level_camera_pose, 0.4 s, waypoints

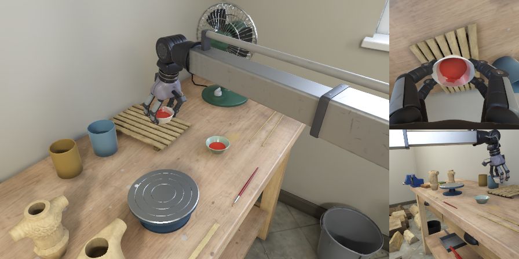R -106 484 797, -19 97 17, -74 -3 -67, 53, tips 19 -37 146, 18 33 146, -18 34 146, -18 -36 146. Camera 1463, 1 56 83, 100 -1 0
R473621449481597517426497433053t500500500i500500500m500500500r500500500

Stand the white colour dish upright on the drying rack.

R469621451480597517426497433039t500505499i500490498m500490498r500511498
